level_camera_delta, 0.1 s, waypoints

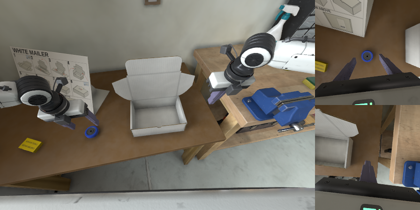R 232 411 335, -2 98 21, 99 0 12, 0. L -320 487 261, -2 99 16, 98 -1 19, 90. Base. Head -1 53. Camera 573, 0 80 60, 100 0 0

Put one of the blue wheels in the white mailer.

R500500500500500500500 L500500499 B500500500 E502500
